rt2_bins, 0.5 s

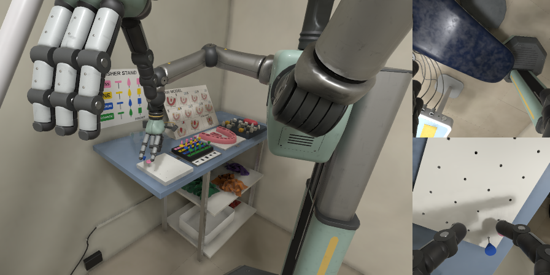R 557 -97 86, -2 6 -100, -8 100 6, 32, tips 0 -25 145, 23 100 132, 0 24 147, -23 102 129. L 319 461 457, 0 0 -100, 0 -100 0, 126, tips 0 76 145, 23 -74 147, 0 -74 147, -23 -74 147. Base. Camera 164 676 520, 21 -90 -39, -97 -25 7

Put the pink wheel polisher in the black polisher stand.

0 141 151 127 128 128 130 190 128 128 128 128 128 128 128 128 128 128 128 128 128 128 128 128 128 128 0 128 128 128 128 128 128 128 128 128 128 128 128 128 128 128
